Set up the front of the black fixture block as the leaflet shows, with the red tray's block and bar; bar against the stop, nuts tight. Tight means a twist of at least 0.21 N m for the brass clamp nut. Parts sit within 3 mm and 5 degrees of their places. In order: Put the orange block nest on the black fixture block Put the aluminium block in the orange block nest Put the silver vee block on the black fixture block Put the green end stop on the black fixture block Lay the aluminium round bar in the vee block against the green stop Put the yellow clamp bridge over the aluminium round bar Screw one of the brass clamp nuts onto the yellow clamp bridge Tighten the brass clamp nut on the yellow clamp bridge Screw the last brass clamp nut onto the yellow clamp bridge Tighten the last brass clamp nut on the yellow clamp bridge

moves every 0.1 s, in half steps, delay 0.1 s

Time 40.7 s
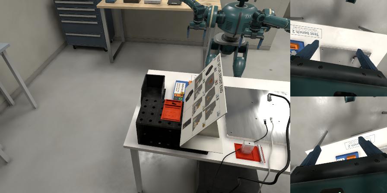C543 R591689621500600499596500471110e570629693 L674684571499600499596500471110e743654583

hold
B502499497
B508495488
B515489475
B522483462
B529478451
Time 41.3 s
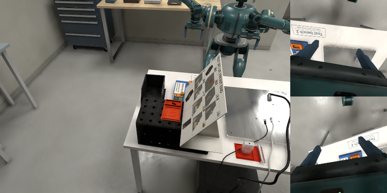C543 R578689624500600499593500463110e565629697 L656684567499600499593501463110e730654576

B534474442
B538471435
B541468429
B544466425
B545465424
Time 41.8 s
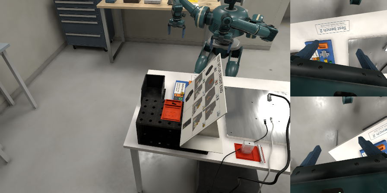C543 R546689639500600499582500442110e549629714 L609684565499600500582500442110e679654555

B544465424
B542466426
B539468431
B536472438
B532476446
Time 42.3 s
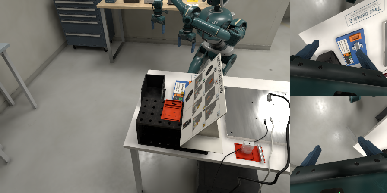C543 R514689665500600499563500423110e537629737 L555684577500600500563500423110e620654549

B526481456
B519486467
B512492480
B505497492
hold
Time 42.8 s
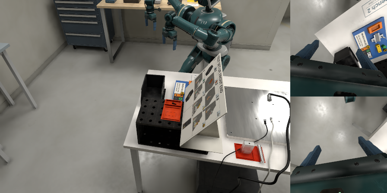C543 R503689677500600499555500416110e534629746 L534684586500600500555500416110e596654551

hold
hold
hold
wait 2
L504490497500496500500
L507478493498492502500e514478498
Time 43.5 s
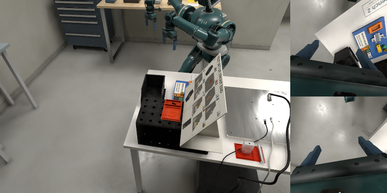C543 R503689677499600499555500416110e534629746 L535683585499600500556500417110e597653550

L516476485497488505500e529466491
L526484476495482505495e542464485
L542500461495476505500e562470472
L555518451495472507494e575486462
L564538445495472507500e580508455
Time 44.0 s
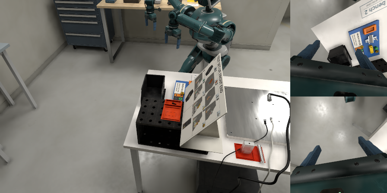C543 R503689677499600499555500416110e534629746 L544682577495600495570500429101e610646545

L566556441493472505497
L566568443493474505500
L563574448493476505500
L559576450494478503500
L555580453494478503500
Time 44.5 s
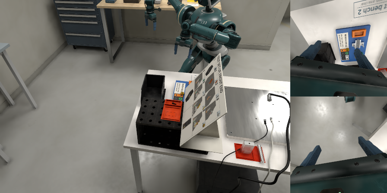C543 R503689677499600499555500416110e534629746 L562700563491599487585500448098e631656535

L554584455494478503500
L552586455492478501503
L548586458492478501500e554532494
L545584463494478503495
L538576470494480503500
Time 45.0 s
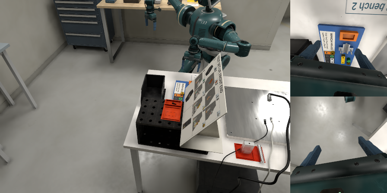C543 R503689677499600499555500416110e534629746 L574721552492598480594500465101e647666532

L528566475494482501500
L518550483494486501500
L511534492496492501500
L506518497
L502508500
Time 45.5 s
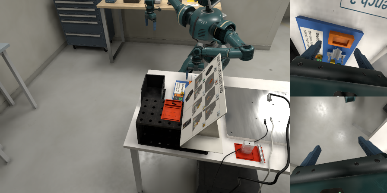C543 R503689677499600499555500416110e534629746 L580735548494597475597500477096e651671532

hold
hold
hold
L502514498500500500496
L503526495
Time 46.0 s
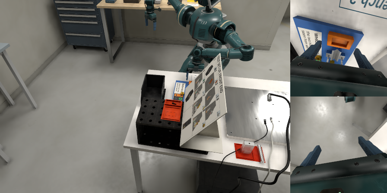C543 R503689677499600499555500416110e534629746 L580737547494597475597500477092e651672532

L503532495
L502532500
L500526500
L500520500
L500512500
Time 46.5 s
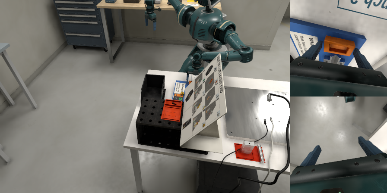C543 R503689677499600499555500416110e534629746 L581745547494597475597500477092e650674532

hold
L500500500
L500498500500500500473
hold
L500500500
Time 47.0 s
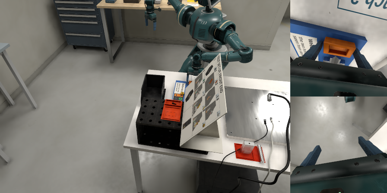C543 R503689677499600499555500416110e534629746 L581745547494597475597500477081e650674532

hold
hold
hold
L500490500500500500490
L500480500500500500490
L500470500500500502490
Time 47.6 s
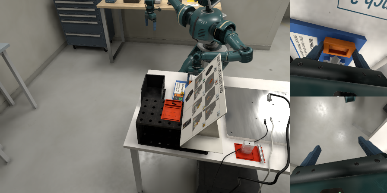C543 R503689677499600499555500416110e534629746 L581743547494597475597500477079e651674532

L500462498
L503450491500496500500
L507440483500494498500
L515430467500492500500e533480505
L523422452500490500500e540480508
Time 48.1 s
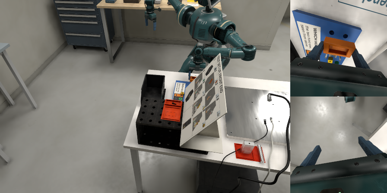C543 R503689677499600499555500416110e534629746 L583726542495597475598501481079e656670532

L529420439500488500500e544482511
L532424432500488498500e540492510
L533428428498488500500
L535436426498488500500
L532448432500488500500
